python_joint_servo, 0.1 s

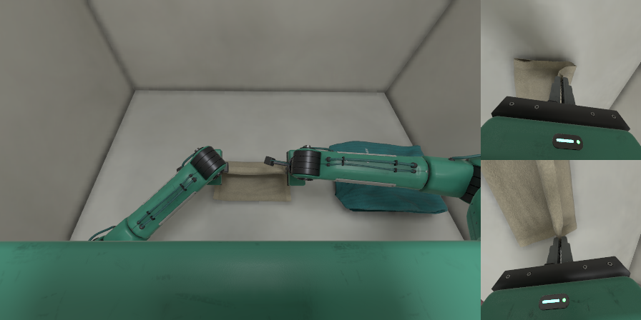R joints 55 46 -92 119 30 -76 -7, 497 -177 913, 42 -1 -91, 91 -1 42, 4. L joints 16 17 -45 115 6 -96 138, 499 82 915, 42 0 -91, 91 -1 42, 4. Torso joints 790. Base. Head 0 57. Camera 124 -1 1568, 54 0 -84, 0 -100 0
right.servo_j([0.966, 0.801, -1.604, 2.084, 0.524, -1.319, -0.114])
right.gripper.move(0.004)
left.servo_j([0.279, 0.305, -0.788, 2.003, 0.097, -1.670, 2.404])
left.gripper.move(0.004)
torso.move(0.790)
base.move(0.000, 0.000, 0.000)
head.move(-0.001, 0.998)

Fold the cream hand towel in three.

right.servo_j([0.918, 0.808, -1.651, 2.111, 0.368, -1.309, -0.035])
right.gripper.move(0.001)
left.servo_j([0.221, 0.344, -0.835, 2.029, 0.010, -1.587, 2.451])
left.gripper.move(0.002)
head.move(-0.001, 0.996)
